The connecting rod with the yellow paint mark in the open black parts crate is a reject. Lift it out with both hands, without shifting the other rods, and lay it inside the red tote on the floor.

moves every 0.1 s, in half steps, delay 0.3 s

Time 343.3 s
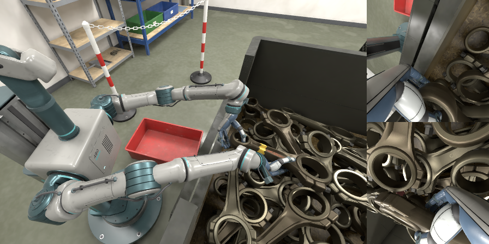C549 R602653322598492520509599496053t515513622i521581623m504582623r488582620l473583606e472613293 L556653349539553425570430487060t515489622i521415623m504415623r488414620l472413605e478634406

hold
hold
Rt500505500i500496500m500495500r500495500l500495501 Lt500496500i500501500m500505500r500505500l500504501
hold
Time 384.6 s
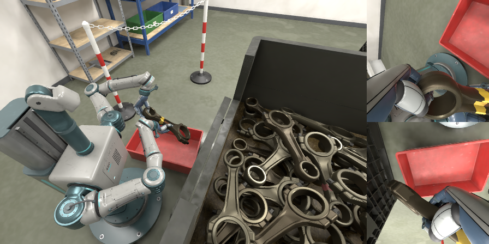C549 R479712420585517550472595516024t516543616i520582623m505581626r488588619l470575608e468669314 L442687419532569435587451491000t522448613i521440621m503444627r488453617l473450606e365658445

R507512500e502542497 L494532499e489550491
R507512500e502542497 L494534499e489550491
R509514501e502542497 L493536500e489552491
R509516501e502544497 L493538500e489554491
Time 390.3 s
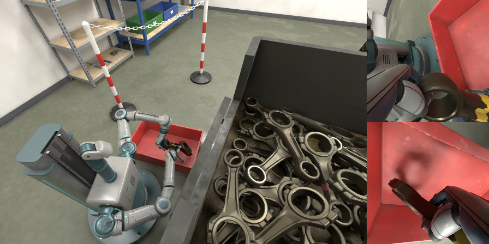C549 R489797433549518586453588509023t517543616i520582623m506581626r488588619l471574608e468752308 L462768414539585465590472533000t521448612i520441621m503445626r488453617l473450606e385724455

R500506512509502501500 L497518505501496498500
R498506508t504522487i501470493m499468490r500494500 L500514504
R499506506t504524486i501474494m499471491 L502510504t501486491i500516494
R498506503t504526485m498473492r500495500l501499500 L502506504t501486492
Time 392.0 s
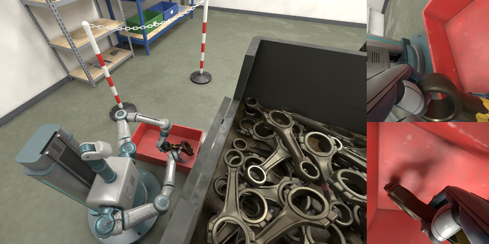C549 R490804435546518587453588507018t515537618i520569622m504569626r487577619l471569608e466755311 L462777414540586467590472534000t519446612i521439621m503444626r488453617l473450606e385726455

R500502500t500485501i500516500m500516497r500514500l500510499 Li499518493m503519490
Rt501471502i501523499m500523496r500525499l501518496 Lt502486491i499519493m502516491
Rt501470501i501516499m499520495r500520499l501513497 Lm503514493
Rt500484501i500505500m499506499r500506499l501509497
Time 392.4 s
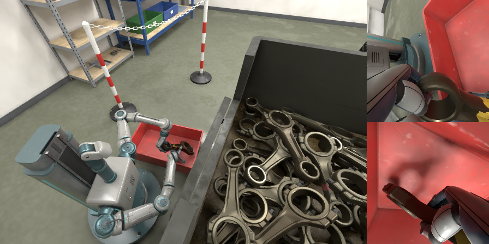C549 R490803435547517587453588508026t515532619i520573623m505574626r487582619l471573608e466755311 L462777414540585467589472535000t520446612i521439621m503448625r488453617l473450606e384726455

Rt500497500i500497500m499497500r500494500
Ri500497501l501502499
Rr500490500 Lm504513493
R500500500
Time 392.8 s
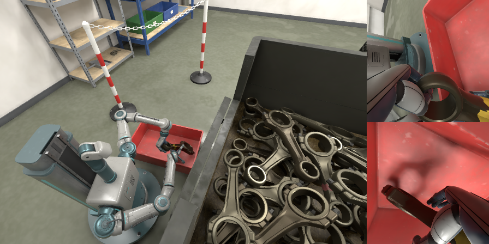C549 R490804435547516586453588509074t515505621i521593622m504595622r487604619l471588605e466756311 L462777414541585466589472536000t521446612i521439621m502449624r488453617l473450606e384726455

R496502502503500499500 L499498509502504501500
R490504506506502501500 L494498515502508501500
R485500505 L487498522500512500500
R482492503502500501500 L483496529500516500500
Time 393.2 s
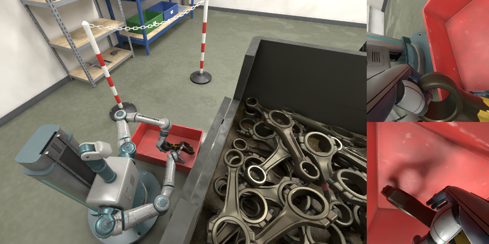C549 R490804435548516586453588509070t515505622i521590623m504591622r487592619l472591604e466756311 L462777414541585466589471536000t521446612i521439621m502450624r488453617l473450606e384726454

R477484503502498501500 L479496536502520501500
R476482502503498502500e501502494 L476494541502524501500t500486490
R470480503503498502500e500504496 L474494547500526500500i499520492
R467482504503498502500e501500498 L475494555501528498500
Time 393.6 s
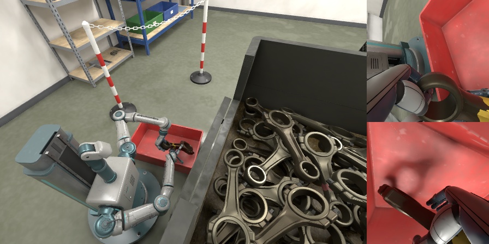C549 R487804436548514587452587512070t515506622i521590623m504591622r487591619l472591604e466756310 L459777418539584463591471530000t521446612i521439621m502450624r488453617l473450606e381726453

R465482507503496502500 L472486563503530499500
R465482507505496503500 L475486566503532499500i501519493
R464482506505498503500e498508499 L480490565501530498500t500486491i502516495m504516491
R464482506505500503500e496512500 L484486567501530498500
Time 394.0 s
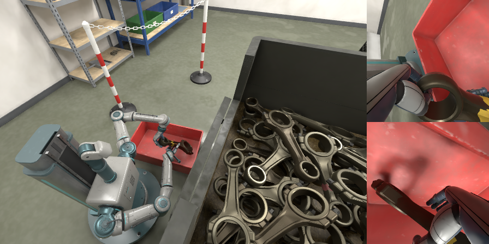C549 R481800437547513587451586513070t515506622i521590623m504591622r487591619l472591604e466756310 L454777426534584457594470516000t521446612i519439621m502450624r488453617l473450606e378724452

R465484507505498503500e495510504 L486486566503530499500
R468484507506498501500 L491488562504528498500
R472486504 L493488554503522495500
R476488505503498502500 L495488548505520496500
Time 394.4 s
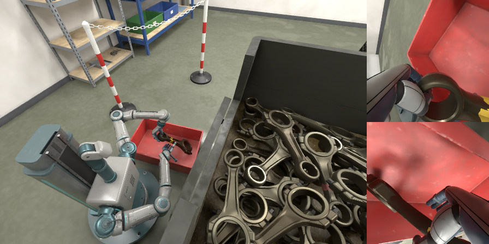C549 R473797439545512589448584515070t515506622i521590623m504591622r487591619l472591604e466757310 L449777439524583450595469496000t521446612i520439621m503450624r488453617l473450606e378723452

R481490505503498502500 L497488540504516498500
R485492502 L499486532504512498500
R490494501502500501500 L499486521505508496500
hold
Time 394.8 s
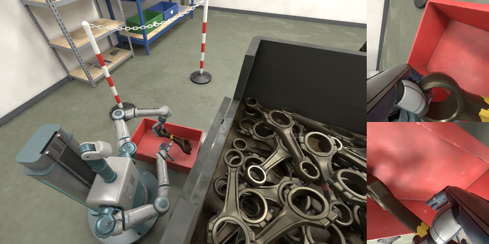C549 R466794440543509590447583517070t515506622i521590623m504591622r487591619l472591604e465758310 L448777452514582444592469478000t522447612i521439621m504450624r488453617l473450606e381722453

R500498500
hold
hold
hold
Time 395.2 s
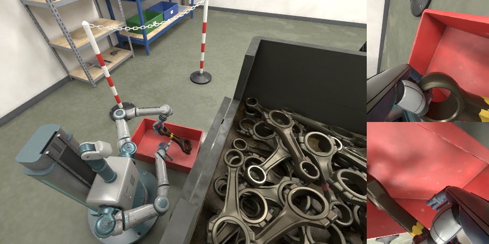C549 R464793441543509590446582518070t515506622i521590623m504591622r487591619l472591604e465758310 L448777456510582444591469472000t522447612i521439621m504450624r488453617l473450606e383722454

R501498498
R503500499
R503500499
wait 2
R507494497502502501500 L491494504504502498500
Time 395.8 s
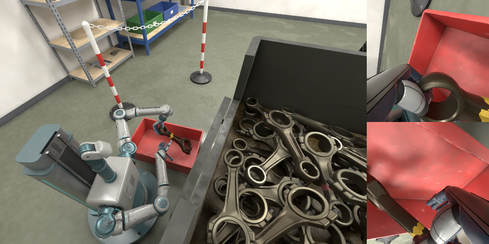C549 R464793441543509590446582518070t515506622i521590623m504591622r487591619l472591604e465758310 L448777456510582444591469472000t522447612i521439621m504450624r488453617l473450606e383722454

R512490495503504502500 L484502504505502499500
R514488492505506503500 L477508503508502498500
R516486489504508505500e501512487 L474514501509504501500
R522484487506510506500 L470520499509504501500
R525482485508512507500 L468528499510504503500i499517494
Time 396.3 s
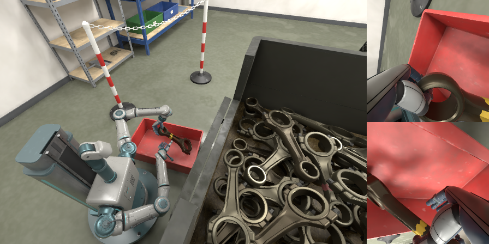C549 R466793440544509589446582519070t515506622i521590623m504591622r487591619l472591604e465758309 L446778456510582444591470472000t522446612i521439622m504450624r488453617l473450606e382723453

R529480482507514509500 L464540497511504504500
R533478480507514509500 L463546496512504507500t500486491m502513493
R534478478509514508500e501516475 L464548495512504507500i500518494m501510494e479526488
R535476476509516508500e498520476 L466550494512504507500e481526489
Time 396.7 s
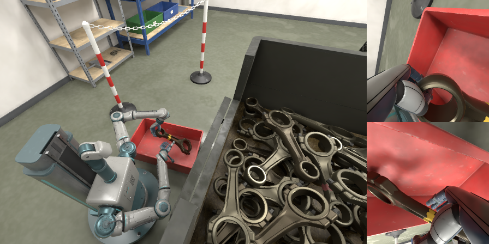C549 R470790438549507587444579526070t515506622i521590623m504591622r487591619l472591604e466761306 L441784456509585448591472469000t521446612i521439622m504451624r488453617l473450606e376727451

R535476476509516508500e500516477 L469552493511504509500i499519493m501509495e486526489
R536474475509516508500e500514477 L470554492511504509500i498518493m501511494e489526491
R537476473511516509500 L473564491513504510500l500501500e491526492
R534476474509516508500 L476552493513504510500e497526493
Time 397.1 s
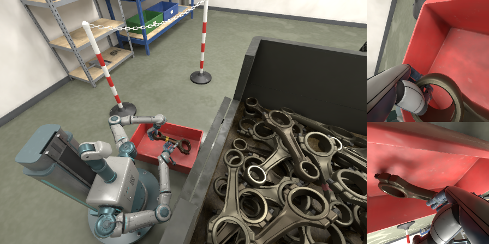C549 R477785433558506581442573536070t515506622i521590623m504591622r487591619l472591604e466763301 L432796455505588453591477466000t520445612i522438622m504455622r488453617l473450606e370735448

R522484483507510504500 L487532495m501511493e501514498
L497500501
hold
hold
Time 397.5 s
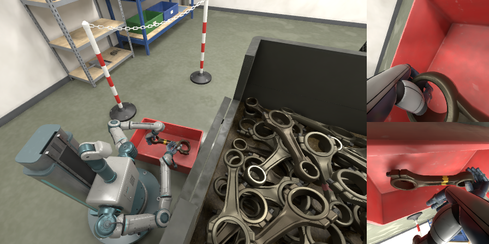C549 R487780426568505573443566549070t515506622i521590623m504591622r487591619l472591604e466766295 L424811453499592460591485462000t520445612i521438622m504454622r488453617l473450606e366743445

hold
L499490502500500500500
hold
hold
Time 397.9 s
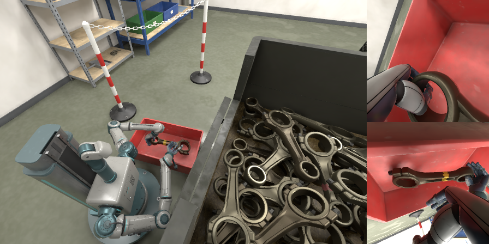C549 R487779425569504572443565551070t515505622i521590623m504591622r487591619l472591604e466767295 L423813453499592461591485462000t520445612i521438622m504455622r488453617l473450606e366744444

L502490504
hold
L502492504
L501498503
L498508503
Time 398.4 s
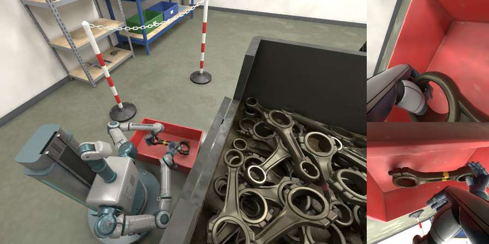C549 R487779425569504572443565551070t515505622i521590623m504591622r487591619l472591604e466767295 L423813452500592460591484463000t521445612i521438622m504455622r488453617l473450606e365744444

L496520502
L493528503e501512498
L493534503e506510501
L495538504e509518501
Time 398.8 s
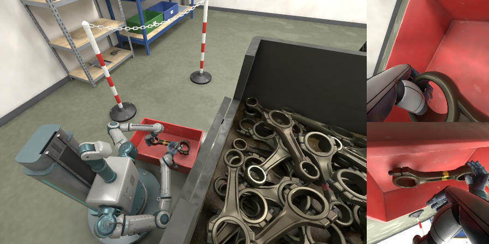C549 R487779425569504572443565551070t515505622i521590623m504591622r487591619l472591604e466767295 L423814452500592461591484463000t521445612i521438622m504455622r488453617l473450606e365746443

L498536503e509518501
L500530504e512506507
L501524505e515496514
L502518504e513496513
